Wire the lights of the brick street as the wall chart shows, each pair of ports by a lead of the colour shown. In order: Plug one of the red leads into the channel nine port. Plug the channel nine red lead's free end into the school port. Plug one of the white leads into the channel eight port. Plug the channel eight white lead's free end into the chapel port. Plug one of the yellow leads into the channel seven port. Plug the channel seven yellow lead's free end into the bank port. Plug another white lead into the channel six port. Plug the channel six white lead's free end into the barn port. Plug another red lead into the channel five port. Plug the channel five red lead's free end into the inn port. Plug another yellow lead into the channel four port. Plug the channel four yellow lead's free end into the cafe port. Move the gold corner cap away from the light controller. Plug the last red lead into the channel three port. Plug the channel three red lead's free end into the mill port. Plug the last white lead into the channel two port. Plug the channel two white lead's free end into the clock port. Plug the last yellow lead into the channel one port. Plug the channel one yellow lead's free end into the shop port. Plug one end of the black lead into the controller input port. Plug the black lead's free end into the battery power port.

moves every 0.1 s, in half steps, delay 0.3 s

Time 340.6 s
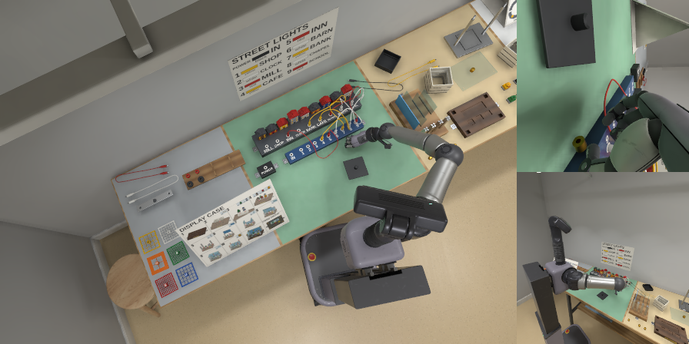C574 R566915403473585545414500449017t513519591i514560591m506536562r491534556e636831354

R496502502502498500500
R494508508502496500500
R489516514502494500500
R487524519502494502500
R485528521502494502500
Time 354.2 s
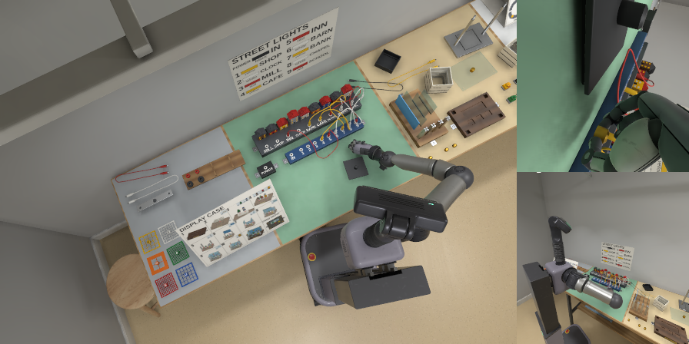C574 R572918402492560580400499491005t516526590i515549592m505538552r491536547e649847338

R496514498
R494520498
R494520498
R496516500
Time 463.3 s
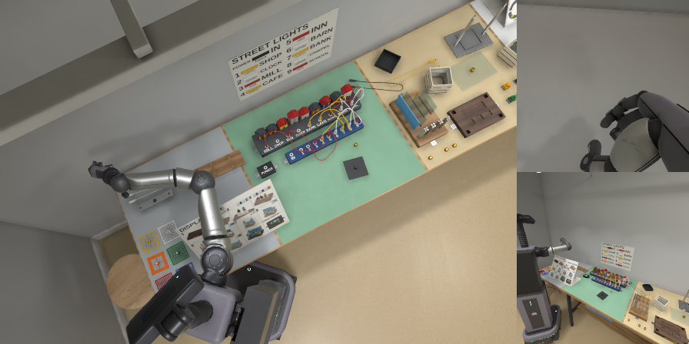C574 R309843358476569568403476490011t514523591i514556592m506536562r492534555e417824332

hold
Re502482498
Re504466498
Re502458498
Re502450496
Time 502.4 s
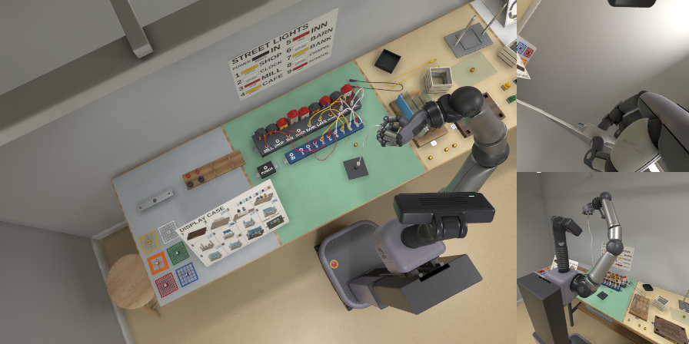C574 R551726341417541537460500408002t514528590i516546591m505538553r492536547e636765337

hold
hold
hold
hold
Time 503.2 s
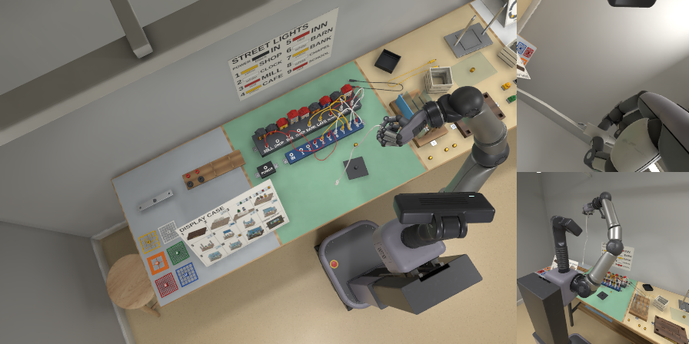C574 R551726341417541537460500408002t514528590i516546591m505538553r492536547e636765337

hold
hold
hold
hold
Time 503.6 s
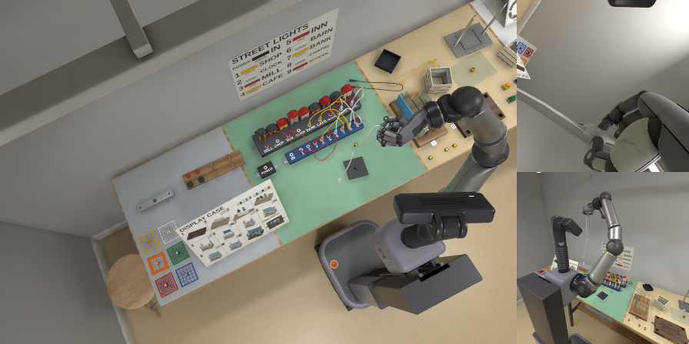C574 R551726341417541537460500408002t514528590i516546591m505538553r492536547e636765337

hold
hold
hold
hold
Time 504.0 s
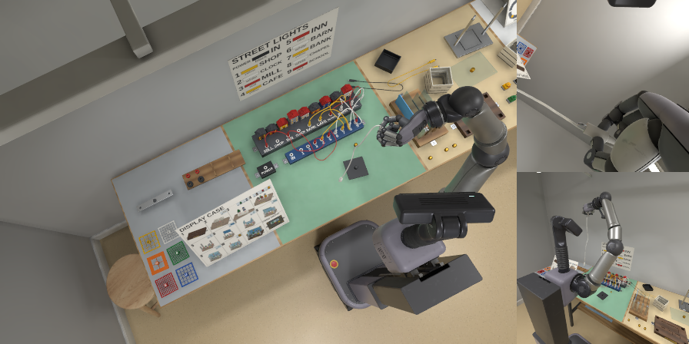C574 R551726341417541537460500408002t514528590i516546591m505538553r492536547e636765337

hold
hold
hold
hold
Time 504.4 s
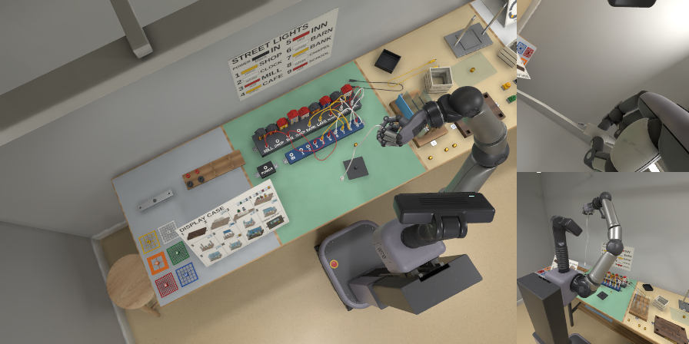C574 R551726341417541537460500408002t514528590i516546591m505538553r492536547e636765337

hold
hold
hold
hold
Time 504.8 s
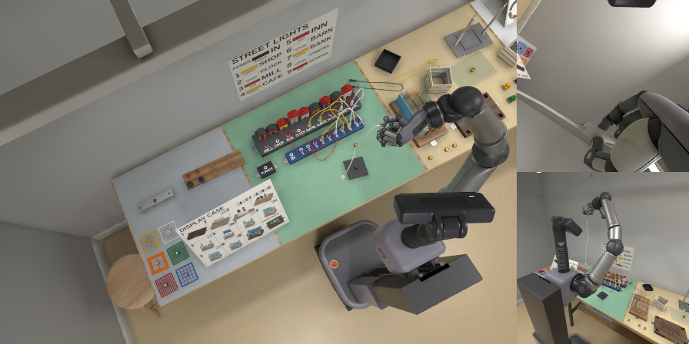C574 R551726341417541537460500408002t514528590i516546591m505538553r492536547e636765337

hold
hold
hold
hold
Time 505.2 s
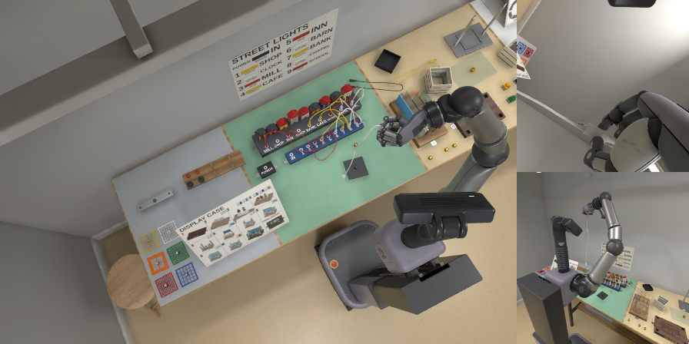C574 R551726341417541537460500408002t514528590i516546591m505538553r492536547e636765337

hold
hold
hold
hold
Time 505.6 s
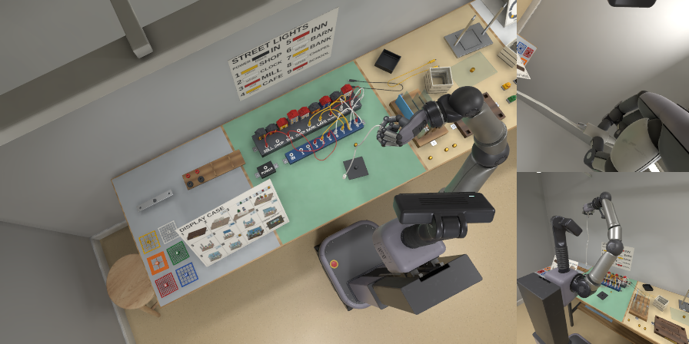C574 R551726341417541537460500408002t514528590i516546591m505538553r492536547e636765337

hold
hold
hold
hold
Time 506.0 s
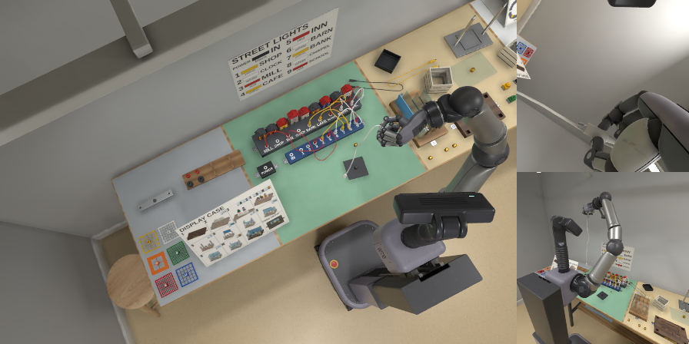C574 R551726341417541537460500408002t514528590i516546591m505538553r492536547e636765337

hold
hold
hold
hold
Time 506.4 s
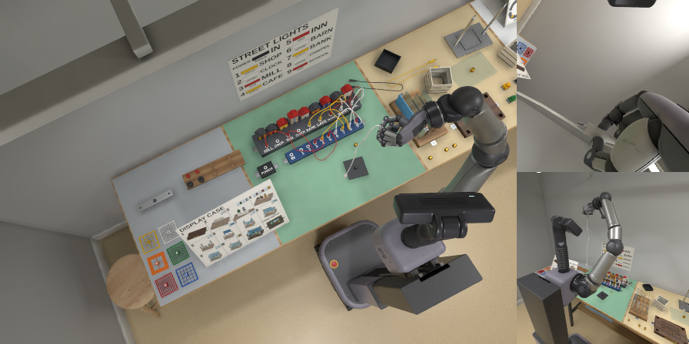C574 R551726341417541537460500408002t514528590i516546591m505538553r492536547e636765337

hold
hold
R500508498500500498500
R502518498498500496500
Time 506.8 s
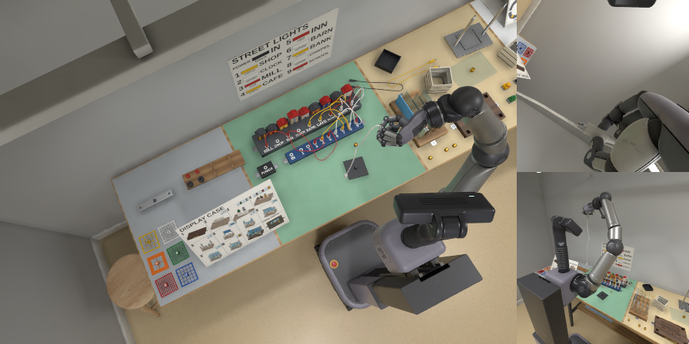C574 R551726341417541537460500408002t514528590i516546591m505538553r492536547e636765337

R506536496496498490500
R508554494493498486500
R512574495491496482500t502510496
R514586493491496480500
R516594493491496478500t502512494i502489493
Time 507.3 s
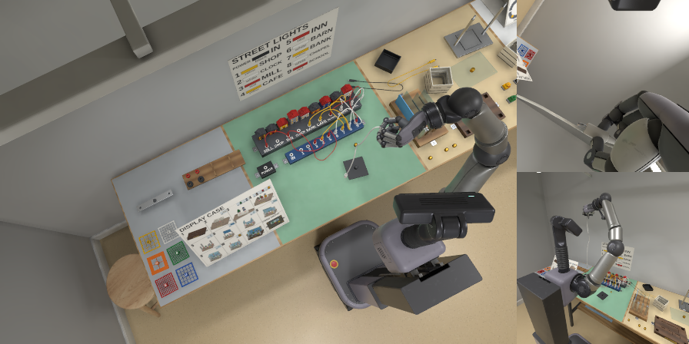C574 R551728340417543536460500408002t514528590i516546591m505538553r492536547e638766338

R514596493489496475500t503515493i503487492
R508598494489496473500t503517491i503486490
R502598498489496473500t503518490i503484489
R494600502491498476500t503520488i504483487
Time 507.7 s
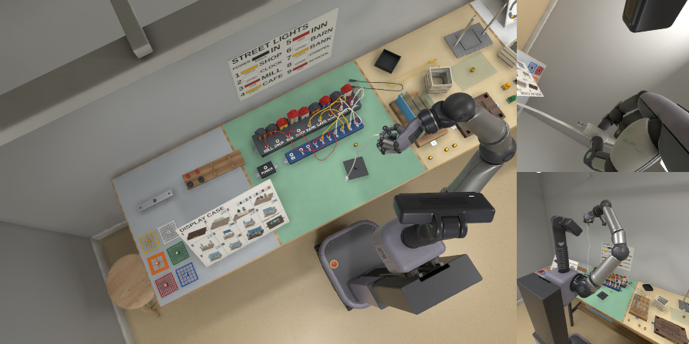C574 R554742340422553532462500408002t514528590i516546591m505538553r492536547e645770341

R490600504491498476500t503521487i504482486
R486600505491498478500t503519489i504483488
R484602505491498478500t503514492i503487491m500500499r500500499
R484606505491500476500t502510496i502491495
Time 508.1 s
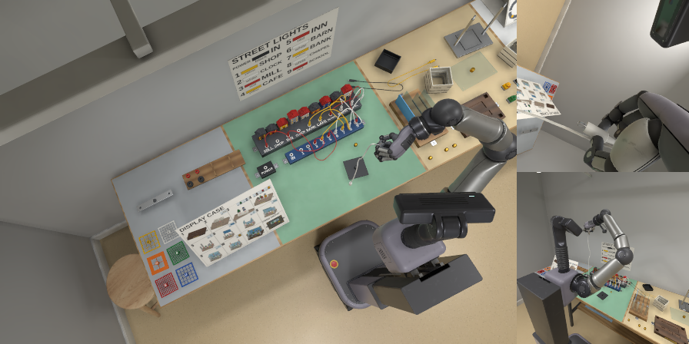C574 R556757339429564528463500407001t515528590i516546591m505538553r492536547e649774344

R486614505489502473500t502509496
R488626503489504473500
R490636504489508473500t501510495m500500501
R491642512489514477500t501511494i502490494
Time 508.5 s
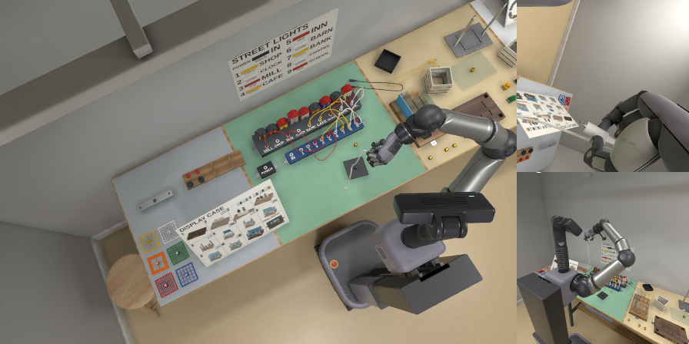C574 R554776340439575524464500407001t515528590i516546591m505538552r492536546e650777347

R493644524489520481500t502514493i503488493r500500501
R492642542491526488500t502515492i503486491
R491638558492530494500t502517490i503485489
R489632570494536500500t503519488i504483487e511540525
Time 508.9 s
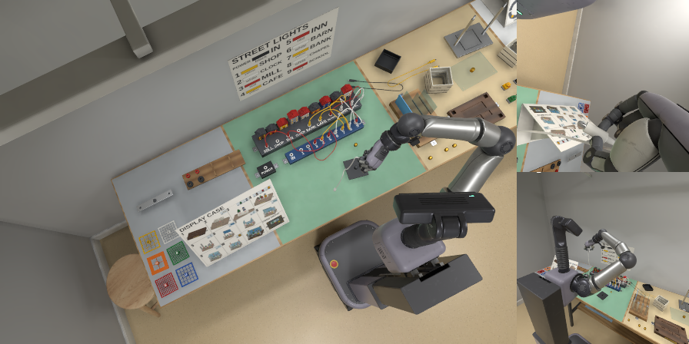C574 R553795341450584521461500408002t515528591i516546591m505538552r492536546e651781350

R484630575496538504500t503521487i504482486
R480626579498542508500
R478624581500544510500
R476620583501544512500
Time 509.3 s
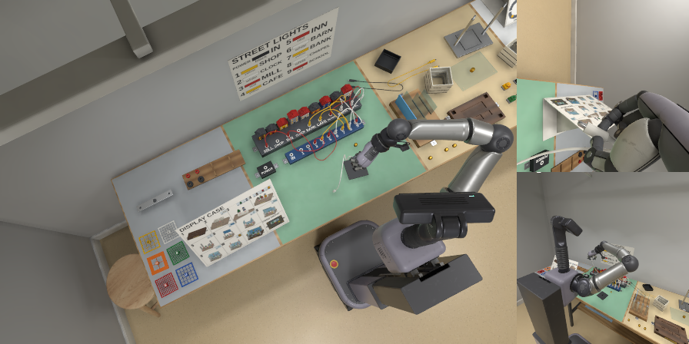C574 R551822350460588524446497416001t514528590i516546591m505538553r492536547e653786354

R474618583503544514500
R466614583507544516500
R456610582509544518500
R442606577513544519500
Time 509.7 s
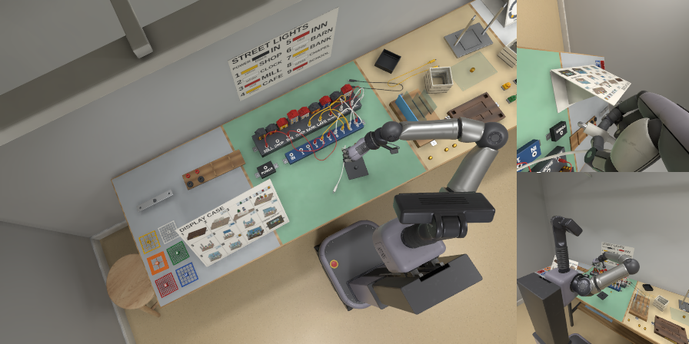C574 R548843364462587532427493432001t514529590i516546591m505538553r492536547e652791357

R431602573519544521500e322458506
R421598570523544519500e300482501
R419596572527544519500e302520501
R419596570527542517500
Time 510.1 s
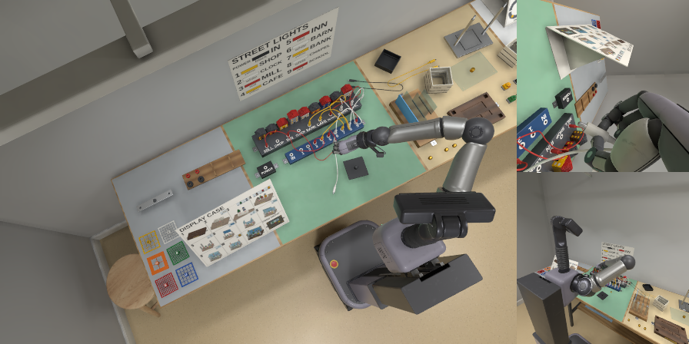C574 R542861378463582543414487451001t514529590i516546591m505538553r492536547e639788361

R423594564527542515500
R431592555525538513500
R442588541522536511500
R455584528520532507500
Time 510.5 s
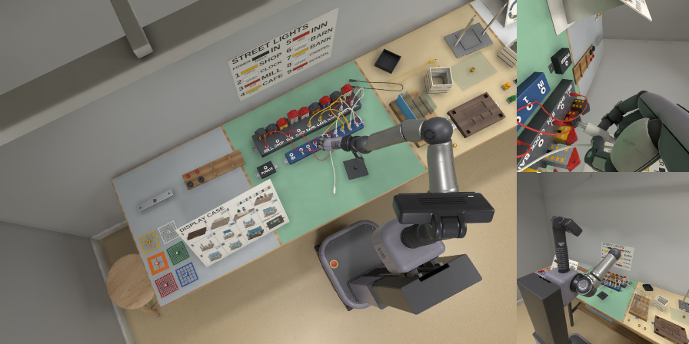C574 R530876389467574559406483469001t514529590i516546591m505538553r492536547e608789362

R465578518516528505500
R475572513514524503500
R480562509510520500500
R486548505508516500500
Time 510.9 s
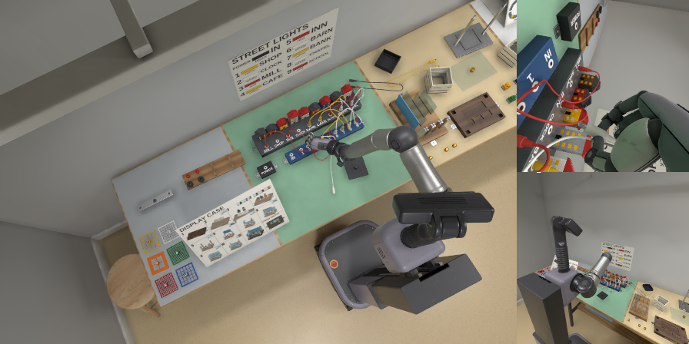C574 R520891398476563574403479487001t514529590i516546591m505538553r492536547e588804361

R490532504
Rt503517490i503485490r500500499
Rt503512494i502489494m500500499
R498500498500502500500t502509496i501491496
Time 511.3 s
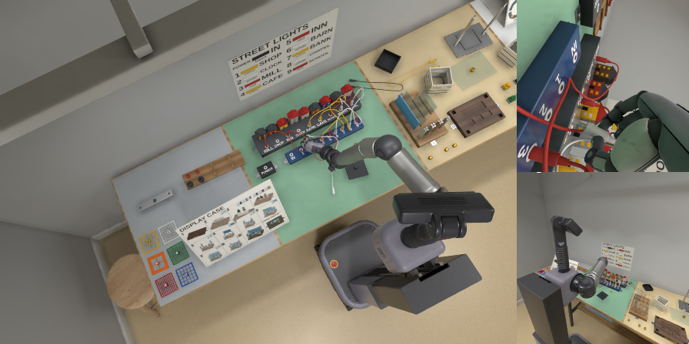C574 R516903401486558580403478498001t514529590i516546591m505538553r492536547e580817358

hold
Ri501491494
hold
hold
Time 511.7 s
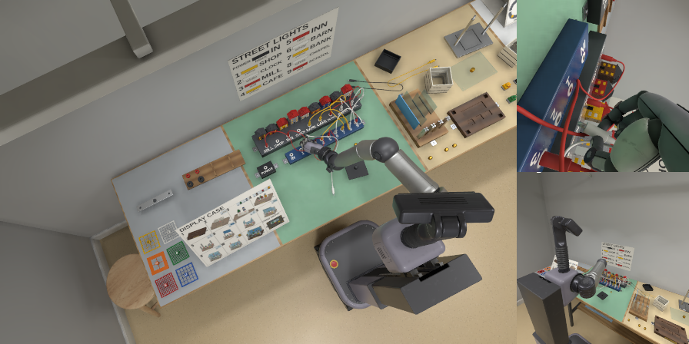C574 R516906402488556582403478501001t514528590i516546591m505538552r492536546e579819358

R500506498504500502500
R498512498508502502500
R498520498508502504500
R498522500508502502500t503510495i499491494m500500501r500500501
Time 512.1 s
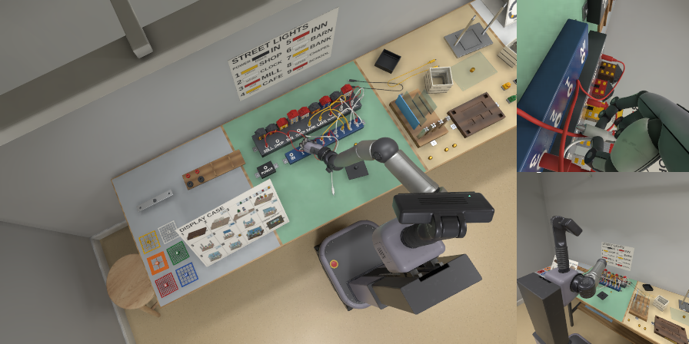C574 R515906402489556582403478502001t514528590i519546591m505538552r492536546e579819358

R500520500
R500518500t502511495i500490495
R500512498
R500510498
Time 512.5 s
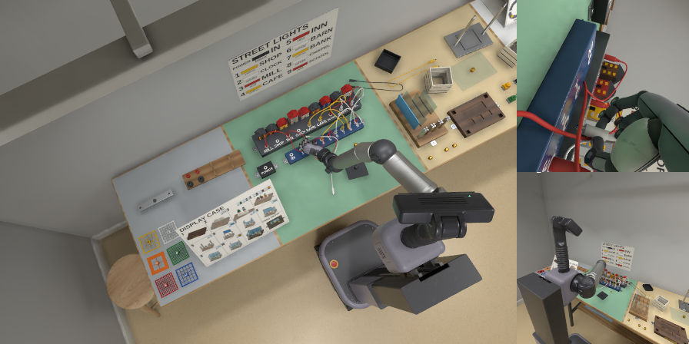C574 R515909402488553584403476502001t514528590i518546591m505538552r492536546e578823357

hold
Rt502512494i503488493
Rt502514493i503486491
Rt503516491i504484489
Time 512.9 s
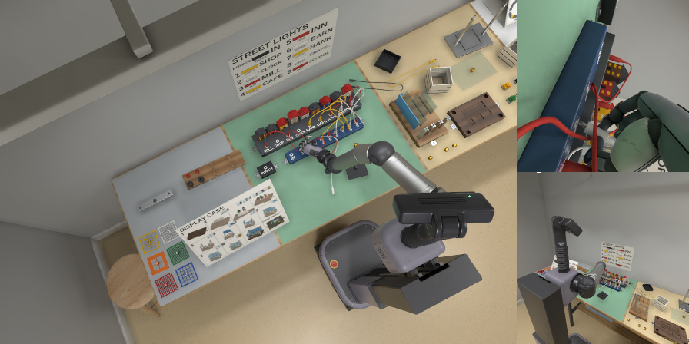C574 R515911402488552585403476502001t514528590i515547592m505538553r492536547e577826357

Rt503518490i504483488
Rt504520488i505481486
Rt504521487i505480485
R500498498
